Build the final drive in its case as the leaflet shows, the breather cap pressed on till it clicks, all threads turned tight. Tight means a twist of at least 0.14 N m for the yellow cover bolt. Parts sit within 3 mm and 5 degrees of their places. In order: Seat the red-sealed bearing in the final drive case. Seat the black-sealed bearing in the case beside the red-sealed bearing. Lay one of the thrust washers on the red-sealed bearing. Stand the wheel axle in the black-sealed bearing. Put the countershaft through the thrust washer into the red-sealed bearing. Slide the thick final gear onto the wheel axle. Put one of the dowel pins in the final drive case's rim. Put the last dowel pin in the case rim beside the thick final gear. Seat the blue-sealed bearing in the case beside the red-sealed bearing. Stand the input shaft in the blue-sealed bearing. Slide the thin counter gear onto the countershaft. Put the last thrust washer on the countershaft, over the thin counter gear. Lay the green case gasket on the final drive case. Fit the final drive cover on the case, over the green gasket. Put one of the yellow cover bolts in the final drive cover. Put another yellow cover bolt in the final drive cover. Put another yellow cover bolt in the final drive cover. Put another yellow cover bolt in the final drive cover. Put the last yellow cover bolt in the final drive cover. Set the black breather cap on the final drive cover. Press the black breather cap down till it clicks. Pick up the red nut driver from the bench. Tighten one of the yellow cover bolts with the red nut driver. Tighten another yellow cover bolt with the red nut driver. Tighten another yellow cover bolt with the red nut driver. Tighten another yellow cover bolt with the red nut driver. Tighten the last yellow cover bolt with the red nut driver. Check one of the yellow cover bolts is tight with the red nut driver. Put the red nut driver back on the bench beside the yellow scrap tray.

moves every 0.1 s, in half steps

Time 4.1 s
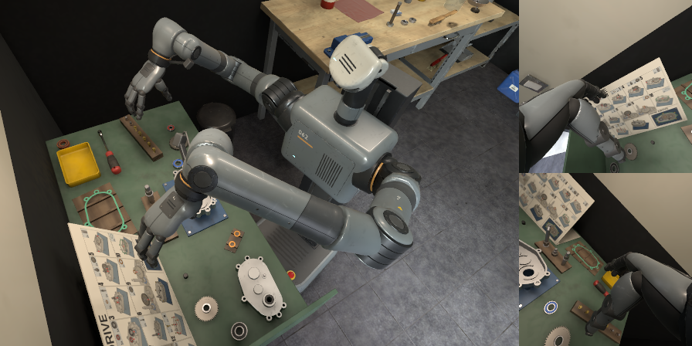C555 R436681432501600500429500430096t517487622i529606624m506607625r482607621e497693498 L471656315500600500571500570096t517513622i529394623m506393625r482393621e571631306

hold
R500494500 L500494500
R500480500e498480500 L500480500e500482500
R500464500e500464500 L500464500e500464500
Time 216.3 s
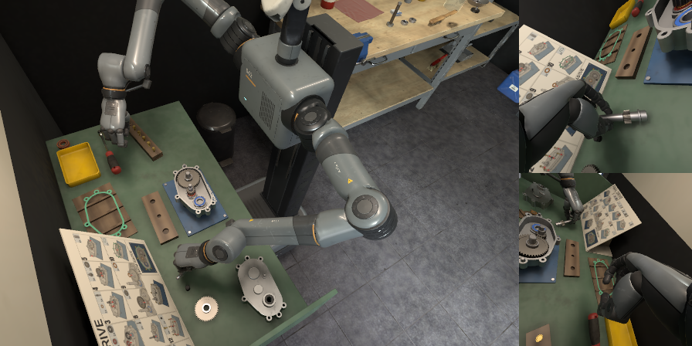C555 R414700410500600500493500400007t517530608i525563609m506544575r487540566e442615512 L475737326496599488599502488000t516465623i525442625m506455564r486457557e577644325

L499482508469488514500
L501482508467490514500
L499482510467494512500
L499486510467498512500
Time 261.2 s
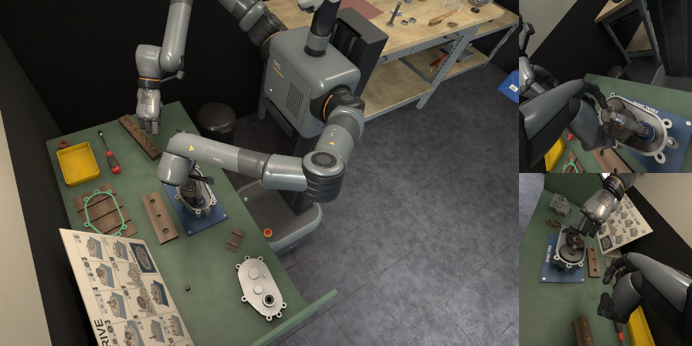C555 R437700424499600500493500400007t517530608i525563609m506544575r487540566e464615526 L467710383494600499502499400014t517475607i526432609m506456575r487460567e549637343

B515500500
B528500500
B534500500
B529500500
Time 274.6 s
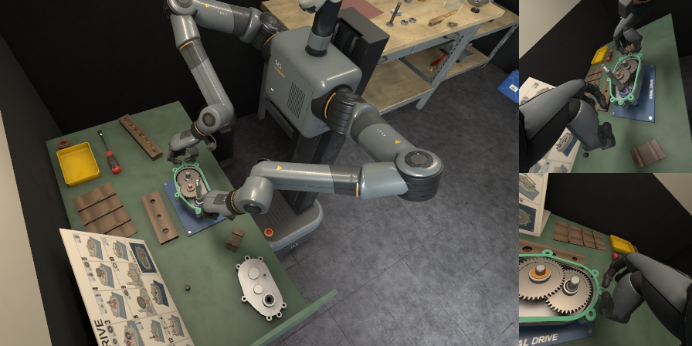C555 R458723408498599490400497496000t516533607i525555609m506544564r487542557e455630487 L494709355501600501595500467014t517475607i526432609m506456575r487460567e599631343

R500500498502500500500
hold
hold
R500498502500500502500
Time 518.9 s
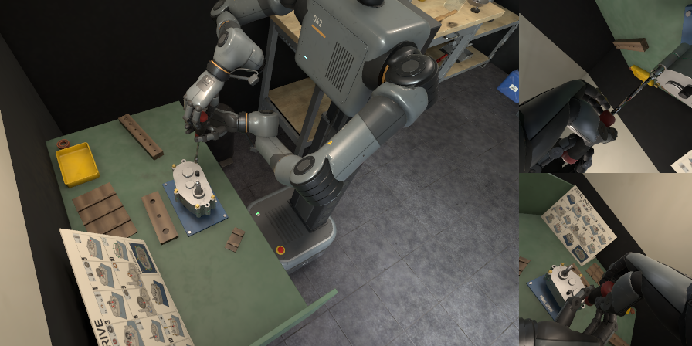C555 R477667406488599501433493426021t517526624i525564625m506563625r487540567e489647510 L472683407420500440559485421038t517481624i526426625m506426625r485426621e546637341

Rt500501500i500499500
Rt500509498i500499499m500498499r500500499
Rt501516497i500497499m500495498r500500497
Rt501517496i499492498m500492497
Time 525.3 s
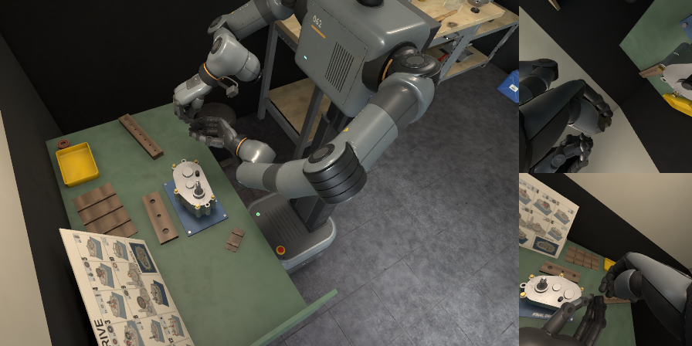C555 R470667406501600500403501477000t516566614i524547617m506547618r487541561e488653495 L472683407400500497503485401000t516457621i524445625m506447625r487449621e548614329

R502496502500492500500t494473510i500504501m500507502 Lt500499500i500502499
R506490502502482500500t493471510i501509502m500511503r500499501 Lt499504501i500497500m500496500r500495501
R508482505502468502500t492459511i502521503m500525506r500499504 L500500500t499518502i501485501m500484501r499488501
R510476507500454500500t491450512i503532503m500530506r500499505 Lt499529502i502473501m500472502r498477500
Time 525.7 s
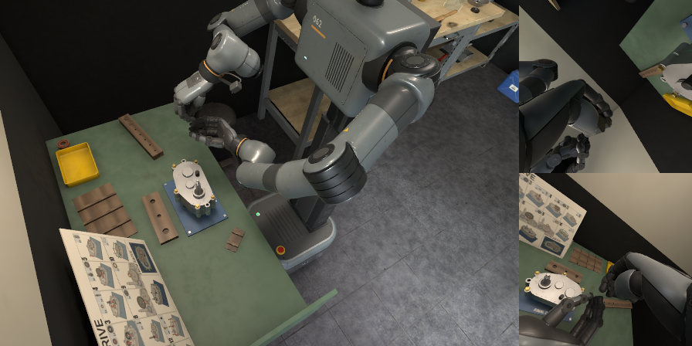C555 R471665406500600501407500464000t516566613i524548616m506548616r487541562e487652498 L472683406400500497503485401003t515461622i524442625m506442625r487444622e548614329

R511470509498442500500t494451513i503530504m500535507r500500505 Lt500527501i502480500m500479500r498474500
R513466509498434500500t494446513i503530505 Lt501517500i501486499m500486499r498482499
R515466509500426498500t491448513i503530506m500530507r500500501e528516526 Lr499491499
R515468509500420498500t495447514i503530506m500529507e544552497 Lt501502500
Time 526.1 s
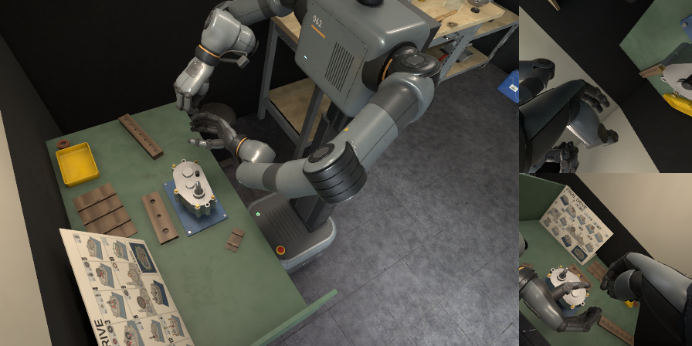C555 R474658408501600501435501424000t516567611i524551614m506552613r487540567e490650508 L472683407400500497503485401051t516487623i527420625m506420625r484420621e548614329

R516482507500418500500t494447514e532536500 Lt501500500
R516494507500418502500t495447515m500527508e511504513
R513500509500424500500t494450515m500528508e499490512
R513500511500430498500t492450515i503531506e492490503
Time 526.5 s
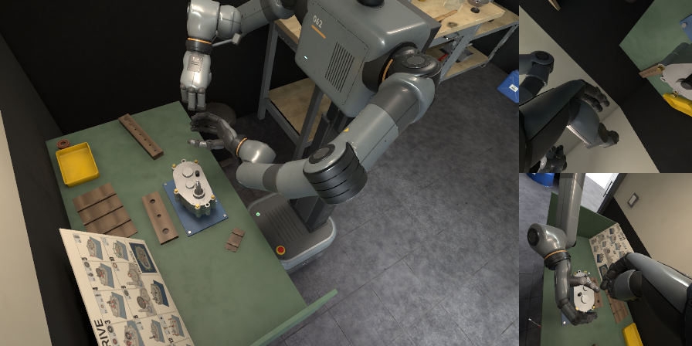C555 R477656410500600500489500401000t516567611i524552614m506553613r487540567e494653509 L472683406400500497503485401052t517487623i527419625m506419625r484419621e548614329

R511500509500438500500t494450515
R510500507500448500500i503530506m500528508
R508500503500462500500t494445514m500528508
R504500500500476500500t492449515
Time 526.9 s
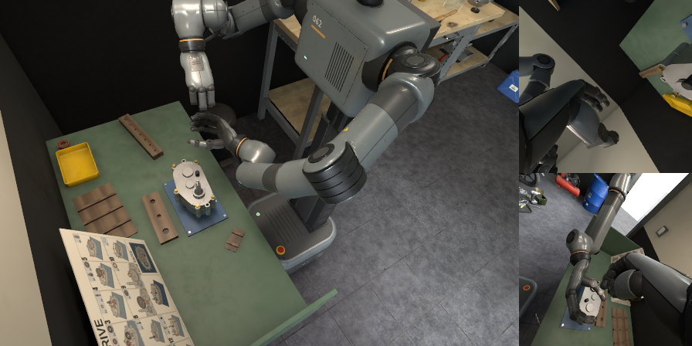C555 R480655411500600499529499404000t516568612i524553614m506554613r487540567e491651508 L472683407400500497503485401052t517487623i527419625m506419625r484419621e548614329

R502502502502488498500t491445514
Rt495447515
R500500500500500500500t495443514
Rt495444515
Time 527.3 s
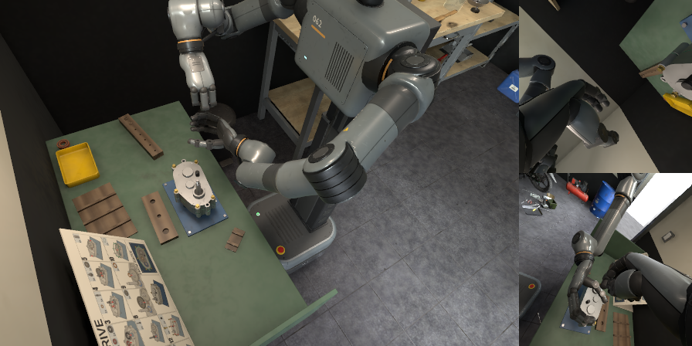C555 R480656411501600500534500406000t516569612i524554615m506555613r487540567e491651507 L472683407400500497503485401052t517487623i527419625m506419625r484419621e548614329

Rt494448515
Rt494444514i503529506
Rt494446514
Rt494448514
Rt494444515
Rt494446515
Rt494448515
Rt495444515
Rt494446514
Rt494448514
Rt495444514
Rt494446514
Rt494448514
Rt495444513
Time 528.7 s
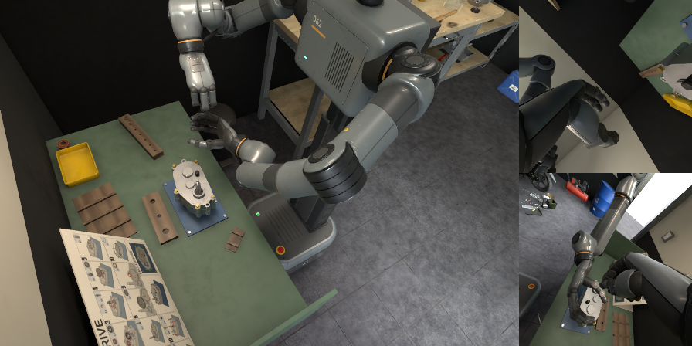C555 R480656411501600500534500406000t516569613i524555615m506556613r487540567e491651507 L472683407400500497503485401052t517487623i527419625m506419625r484419621e548614329

Rt494446514
Rt494448514
Rt492449515
Rt494449514i502528506
Rt493449513
Rt494444513i502527507
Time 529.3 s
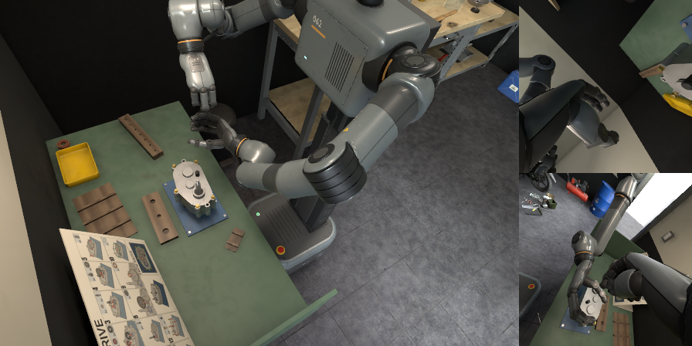C555 R480656411501600500534500406000t517568612i525556616m506556613r487540567e491651507 L472683407400500497503485401052t517487623i527419625m506419625r484419621e548614329

Rt493445513
Rt490447513m500527508
Rt494447513
Rt493447513m500527509
Rt490448514i503529506
Rt494448514m500527510
hold
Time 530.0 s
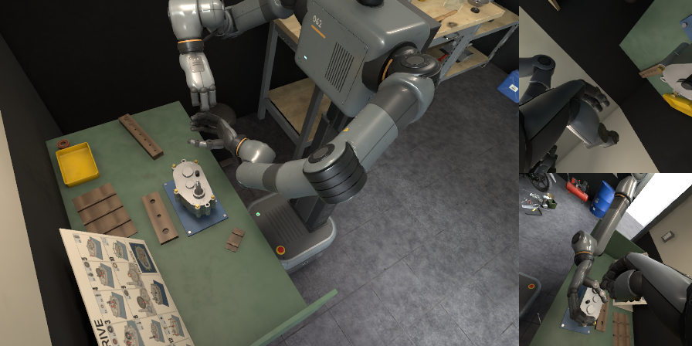C555 R480656411501600500534500406000t516566612i524554617m506555613r487540567e491651507 L472683407400500497503485401052t517487623i527419625m506419625r484419621e548614329

Rt490448512m500526510
Rt494448512
Rt493448512i503529507
Rm500527511
Rt493450511i503530508
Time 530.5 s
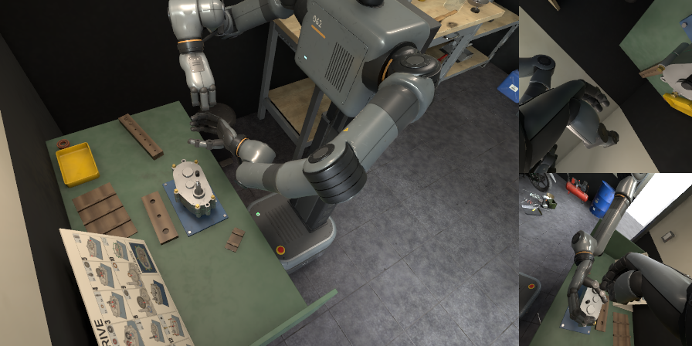C555 R480656411501600500534500406000t516563612i524552616m506553612r487540567e491651507 L472683407400500497503485401052t517487623i527419625m506419625r484419621e548614329

Ri503530508m500527511
Ri503530509m500527512
Rt493454511
Rt493454511i503533508m500528512
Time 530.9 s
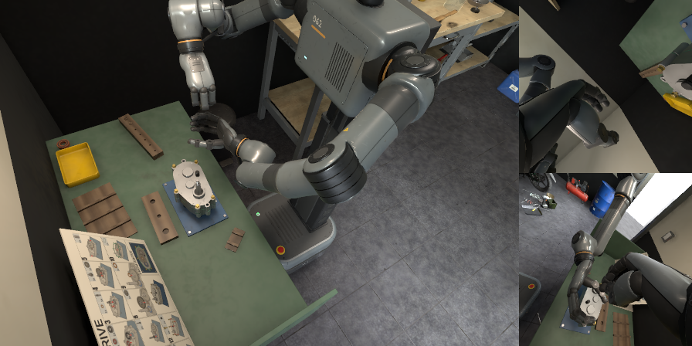C555 R480656411501600500534500406000t516559612i524548617m506549612r487540567e491651507 L472683407400500497503485401052t517487623i527419625m506419625r484419621e548614329

Rm500528512
Rt493454511i503534507m500528512
Rt493454512
Ri503534507m500527512
Ri503533507
Rt493455511i503533508m500527512
Ri503532508
Ri503532509m500527513
Rt492455510
Rt492456510
Rt492456509i503533509m500528513
Ri503533510
Rt493458509
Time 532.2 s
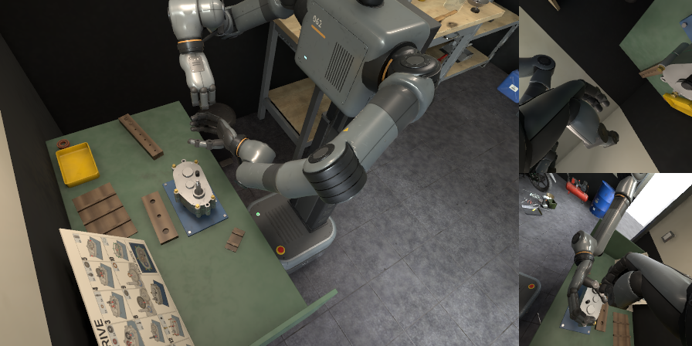C555 R480656411501600500534500406000t516557612i524545617m506547613r487540567e491651507 L472683407400500497503485401052t517487623i527419625m506419625r484419621e548614329

Rt493458509i503535511m500530514
Rt493457509
hold
Rt493457509
Ri503538509m500532514
Rt493456510i503538508
hold
Rt493457510
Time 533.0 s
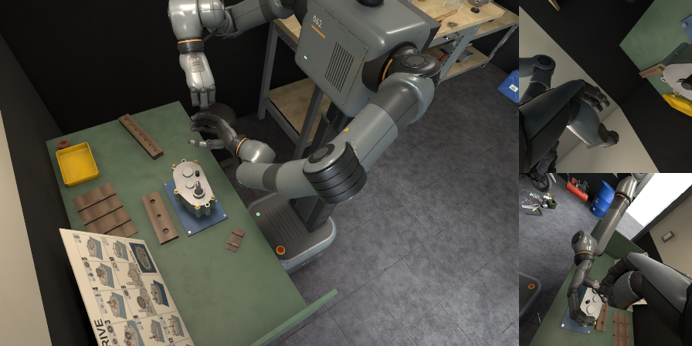C555 R480656411501600500534500406000t516555612i523544617m506545614r487540567e491651507 L472683407400500497503485401052t517487623i527419625m506419625r484419621e548614329

hold
Rt493458509
Ri503538510
Rt493458508i503537510
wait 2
Rt493458508
Ri503537510
hold
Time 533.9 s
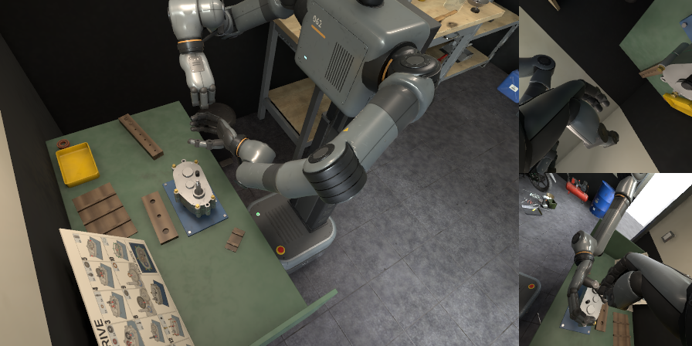C555 R480656411501600500534500406000t516554612i523543618m506545614r487540567e491651507 L472683407400500497503485401052t517487623i527419625m506419625r484419621e548614329

Rt494459508
Rt491459508i503538509m500533514
Rt491459509
Ri503539508
hold
Ri503538509
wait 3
Rt491458508
Ri503537510
hold
Rt492459508
hold
Rt491459507
hold
Rt491460507
Rt494460508i503538510
Rt491460507m500534514
Rt491460508
Ri503539509
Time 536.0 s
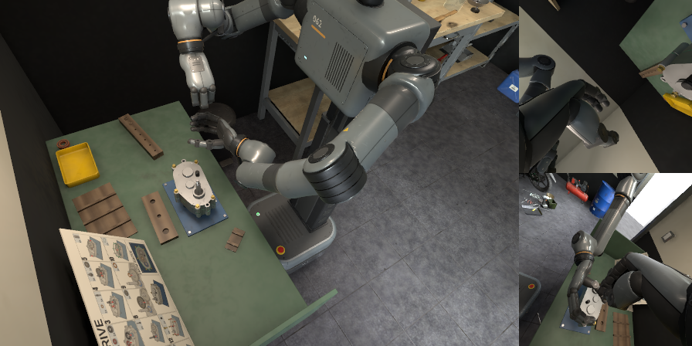C555 R480656411501600500534500406000t516553612i523542619m506544614r487540567e491651507 L472683407400500497503485401052t517487623i527419625m506419625r484419621e548614329

Rt491460509i503539508
Rt491459509
Ri504539507
Ri503539508
hold
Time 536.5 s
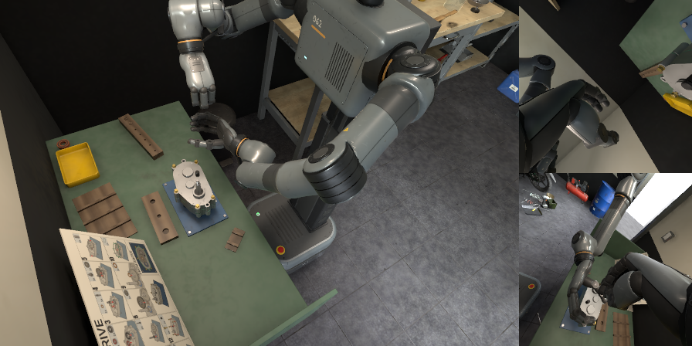C555 R480656411501600500534500406000t516554612i523543618m506544614r487540567e491651507 L472683407400500497503485401052t517487623i527419625m506419625r484419621e548614329

Ri503538510
hold
Rt491458508
hold
hold
Rt491459508i503538510
hold
hold
Ri503538510
Rt491459507
hold
Ri503538510
Rt491460507
Rt494460508
hold
Rt491461507
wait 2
Ri503538510
hold
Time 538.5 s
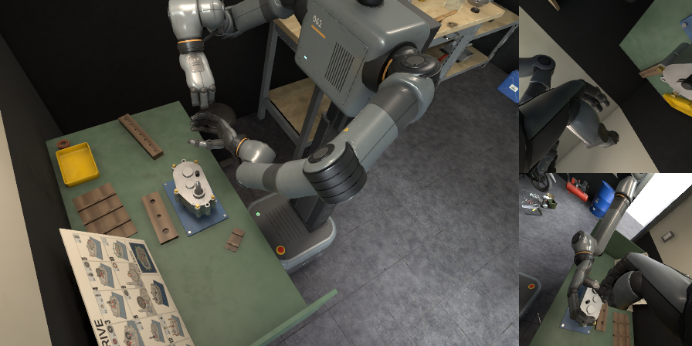C555 R480656411501600500534500406000t516553612i523542619m506544614r487540567e491651507 L472683407400500497503485401052t517487623i527419625m506419625r484419621e548614329

Rt494460508i503539509
Rt491460508i504542508
Rt494460509i504540508
Rt494459509i504540508
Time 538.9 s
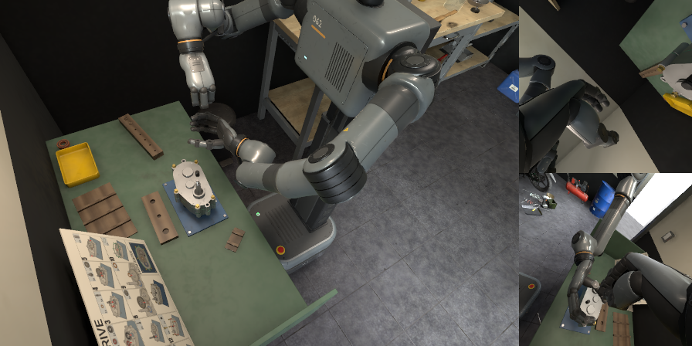C555 R480656411501600500534500406000t516553612i523542619m506544614r487540567e491651507 L472683407400500497503485401052t517487623i527419625m506419625r484419621e548614329

Rt491459509i504540507
hold
hold
hold
hold
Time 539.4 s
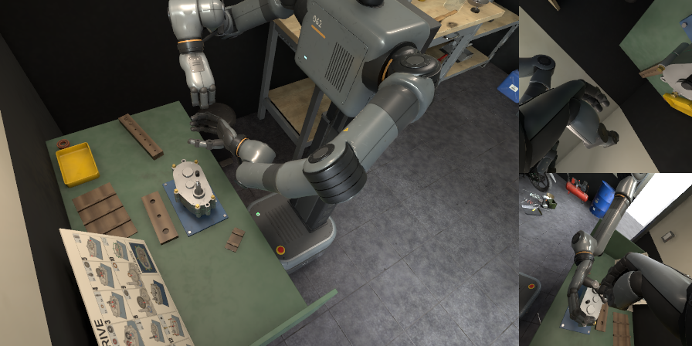C555 R480656411501600500534500406000t516554613i523543617m506544614r487540567e491651507 L472683407400500497503485401052t517487623i527419625m506419625r484419621e548614329

Ri503538510
Rt491459508
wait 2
Rt491458508i503538510
Rt491459508
hold
Ri503538510
Rt491460507
hold
Rt492460507
hold
Rt493461508
Rt492461508i503538511
Rt494461508
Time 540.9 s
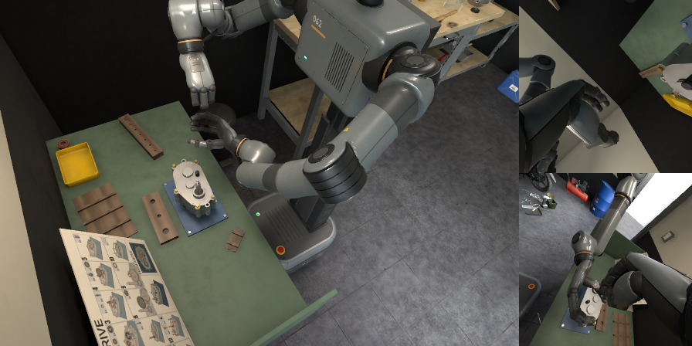C555 R480656411501600500534500406000t516553612i523542618m506544614r487540567e491651507 L472683407400500497503485401052t517487623i527419625m506419625r484419621e548614329

Rt492461507
Rt493461507
hold
Rt494461507
Rt492462507
Rt494462507
Rt492462507
Rt494462507
Rt492462507
Rt494462507
Rt492462507i503539510
Rt494462507
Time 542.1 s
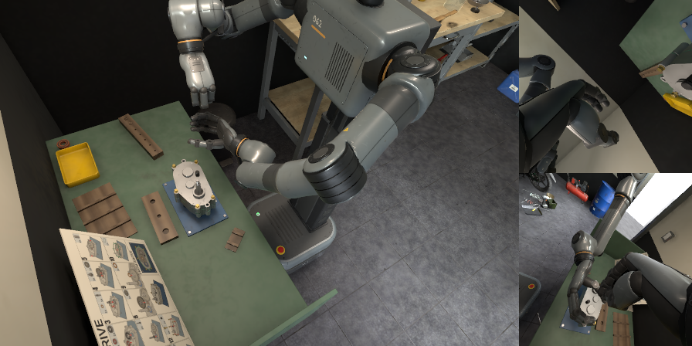C555 R480656411501600500534500406000t515552612i523541620m506544614r487540567e491651507 L472683407400500497503485401052t517487623i527419625m506419625r484419621e548614329

Rt492462507m500535514
Rt494462507i504540508
Rt492462508
Rt494461508i504540507
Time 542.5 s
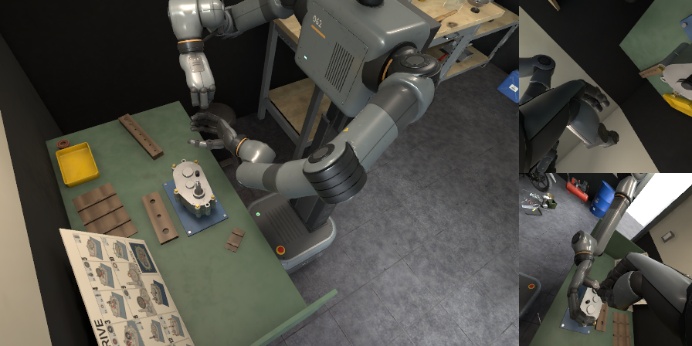C555 R480656411501600500534500406000t515552612i523541621m506544614r487540567e491651507 L472683407400500497503485401052t517487623i527419625m506419625r484419621e548614329

Rt492461509
Rt494461509i504541506
Rt492461509i504539508
Rt493460509
Rt494459509
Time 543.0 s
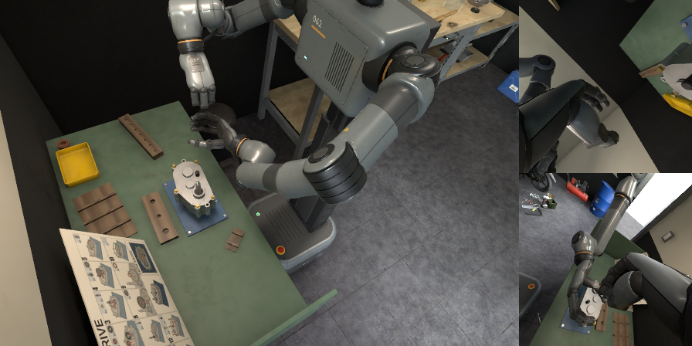C555 R480656411501600500534500406000t516553612i523543617m506544614r487540567e491651507 L472683407400500497503485401052t517487623i527419625m506419625r484419621e548614329

hold
Rt494459508m500534514
Ri503537510m500533513
Ri503539511
Rt493452509i504545510m500534514r500499508
Rt490444509i505552510m500548516r500505531
Rt491439508i506563506m500557516r498536552
Rt490436507i505558507m500560515r495564545
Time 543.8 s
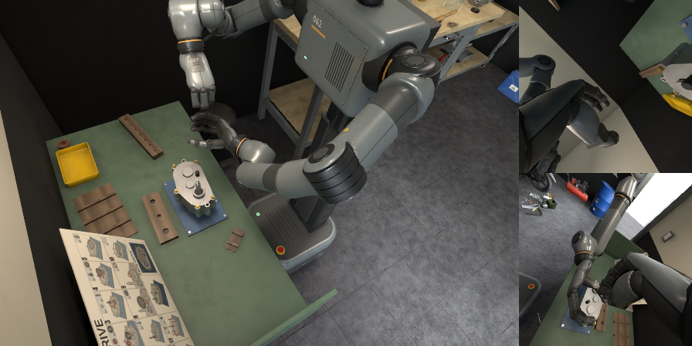C555 R480656411501600500534500406000t516554614i523543619m506545615r487545598e491651507 L472683407400500497503485401052t517487623i527419625m506419625r484419621e548614329

Rt491438507i505558506m500560513r495561523
Ri505559505m500561512r497532503
Rt492437505m500557512r499513498
Rm500563512
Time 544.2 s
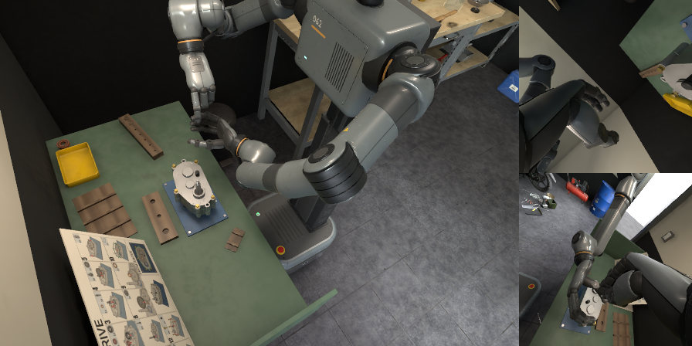C555 R480656411501600500534500406000t516554615i523543620m506545616r482603622e491651507 L472683407400500497503485401052t517487623i527419625m506419625r484419621e548614329

Rm500559513
Rt493434505m500560512
Rt493435505m500565512
Rm500561512
Rt493436505m500560513
Rt493435505m500564512
Rm500560513
Rm500564512
Rt490449507i505553506m500558512
Rt502455508i505559504m500557513
Rt530473505i507574498m500576510r499507498
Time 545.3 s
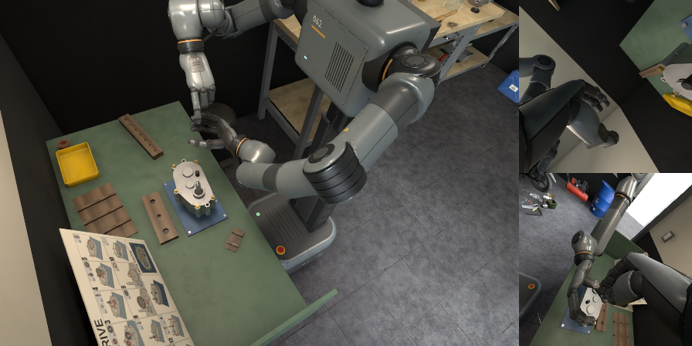C555 R480656411501600500534500406000t516553615i523543620m506544616r482607621e491651507 L472683407400500497503485401052t517487623i527419625m506419625r484419621e548614329

Rt550497491i509589488m500588503r499514495
Rt553523473i509594484m500606489r497528484
Rt539543459i510596482m500607488r497528481
Rt535546456i510596481r498520484
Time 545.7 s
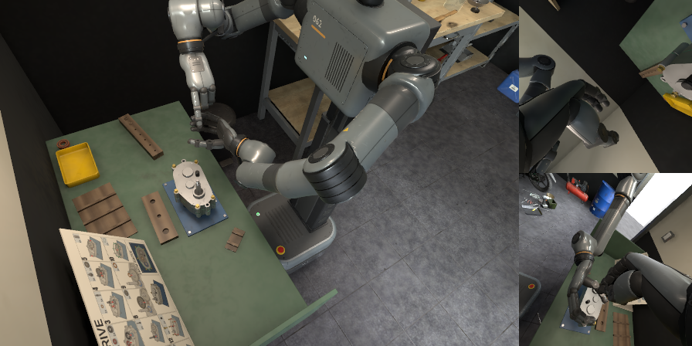C555 R480656411501600500534500406000t516559616i524547620m506549617r479637605e491651507 L472683407400500497503485401052t517487623i527419625m506419625r484419621e548614329

Rt534543455i510596479r499511489
Rt534539455i509593478m500598490
Rt537535457i509587482m500593492
Rt544527462i508581486m500586498r500501500
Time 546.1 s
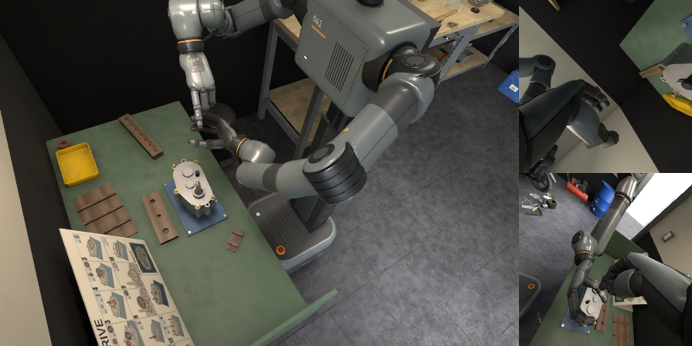C555 R480656411501600500534500406000t517566614i524554620m506557615r478644597e491651507 L472683407400500497503485401052t517487623i527419625m506419625r484419621e548614329

Rt556506475i507570494m500555516r502480516
Rt552474495i506559500m500513508r506435521
Rt529443508i505556502m500493479r509403491
Rt497428509i505558503m500494468r506420455
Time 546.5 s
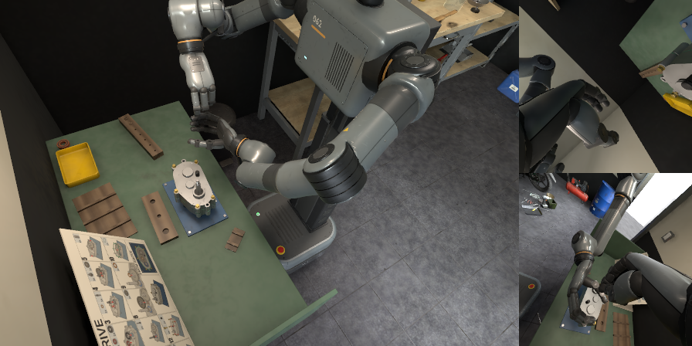C555 R480656411501600500534500406000t516559613i524547619m506551610r486561609e491651507 L472683407400500497503485401052t517487623i527419625m506419625r484419621e548614329

Rt492433509m500495470r503459453
Rt493432508i506560504m500497474
Rt490430506r500499493
Rt498455495i502520495m500502488r500500495
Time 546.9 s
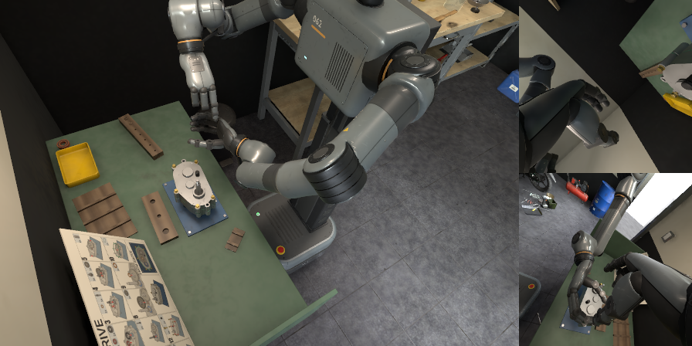C555 R480656411501600500534500406064t508496623i529605624m506548583r487540570e491651507 L472683407400500497503485401052t517487623i527419625m506419625r484419621e548614329

Rt504483496i501505498m500499494
Rt506494498m500498495
Rt504499500i500499500m500497496
hold
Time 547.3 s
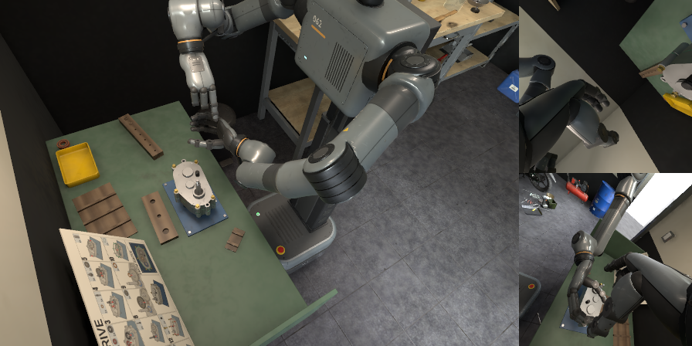C555 R480656411501600500534500406073t514486620i529604624m506546577r487540567e491651507 L472683407400500497503485401052t517487623i527419625m506419625r484419621e548614329

Rt502501501
Rm500499499
Ri500503499
Rm500499499
Rt501500500
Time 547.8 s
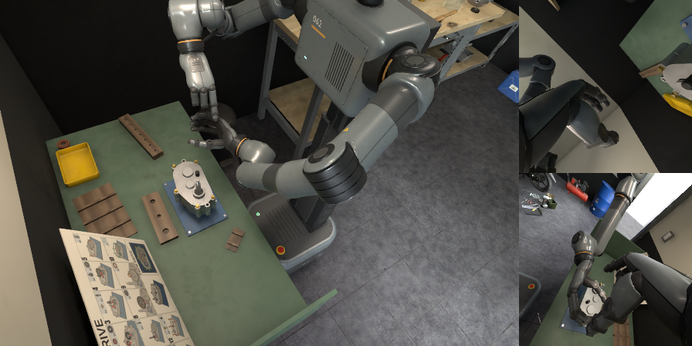C555 R480656411501600500534500406071t516487621i529604624m506545576r487540567e491651507 L472683407400500497503485401052t517487623i527419625m506419625r484419621e548614329

hold
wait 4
B500500499
B497500490
B493500475
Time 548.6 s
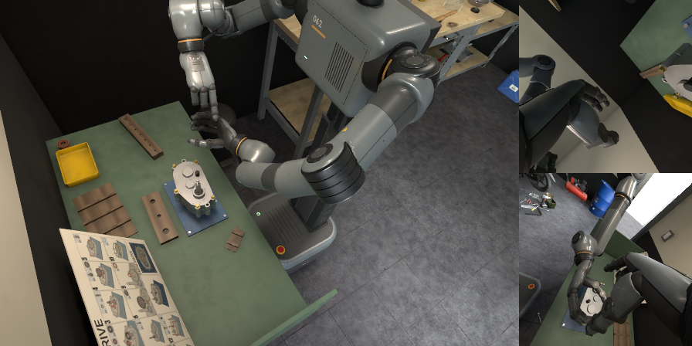C555 R480656413501600500532500405071t516487621i529604624m506544575r487540567e491651508 L471683408400500499501485401052t517487623i527419625m506419625r484419621e547614329

R502498504 L502498504 B489500458
B485501445
B482501435
R504498506 B481501430
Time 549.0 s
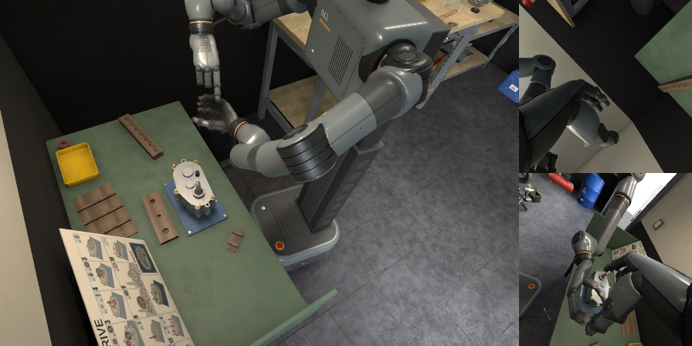C555 R483655435501600500516500401071t516487621i529604624m506544575r487540567e508651524 L474683432401500516484485402052t517487623i527419625m506419625r484419621e536614339

R502500502 L502500502 B481501429
B481501431
B483501438
B486501450
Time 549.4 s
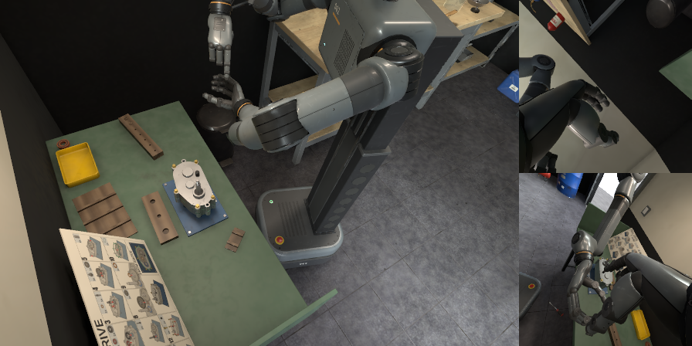C555 R491655459501600500496500400071t516487621i529604624m506544575r487540567e534651542 L481683458406500535465485407052t517487623i527419625m506419625r484419621e523614355

R500500498 B490501464
R498500496 L498500496 B494500480
R496500494 L496500494 B495500495
L495502492 B488500502
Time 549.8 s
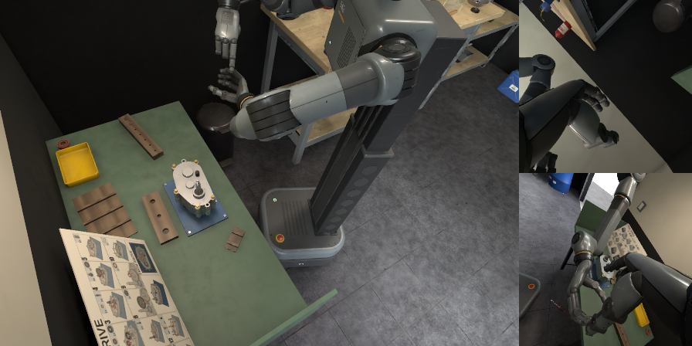C555 R494656465501600500491500400071t516487621i529604624m506544575r487540567e545651547 L485683464408500540461485409052t517487623i527419625m506419625r484419621e520614362

B476500502
B462500500
B451500499
R520494503 L518492505 B444500499
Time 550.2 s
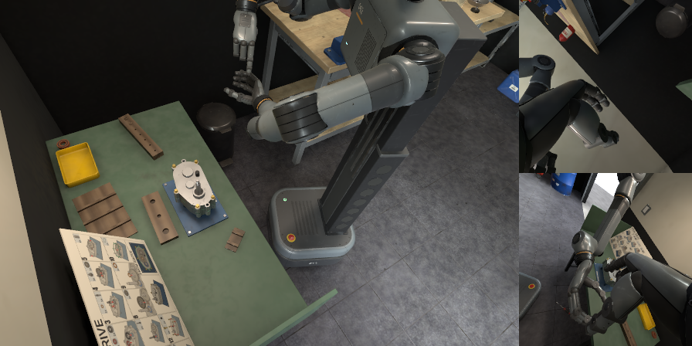C555 R511656466501600500491500400071t516487621i529604624m506544575r487540567e559651548 L502683465408500540461485409052t517487623i527419625m506419625r484419621e536614362

B440500499
B440500499
R492502497 B444500499
B451500500
